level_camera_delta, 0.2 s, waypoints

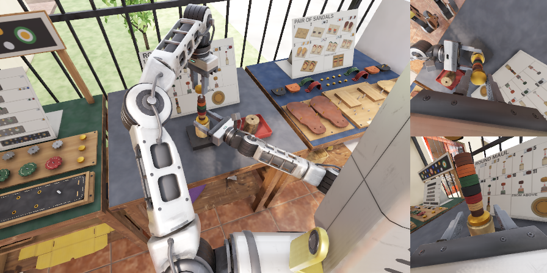R -15 551 541, -76 0 65, 65 0 76, 66. L -23 404 542, -1 100 0, -73 0 68, 33. Base. Camera 666, -1 77 63, 100 1 0

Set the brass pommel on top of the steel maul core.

R500500500500500500500 L504509502500500500490 B500500500
